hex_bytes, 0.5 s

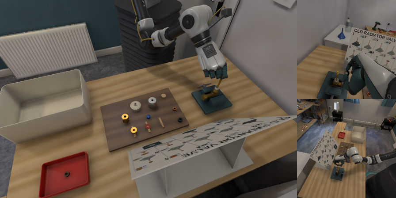R 265 407 433, 42 91 5, 20 -4 -98, 5, tips 18 32 107, 18 60 109, 7 44 68, -10 41 60, -21 41 55. Base. Camera 584, -1 79 61, 100 1 0

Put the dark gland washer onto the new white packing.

8127F580D8097F77F6F9F7FC7F4809800800800800800800800800800800800800800800800
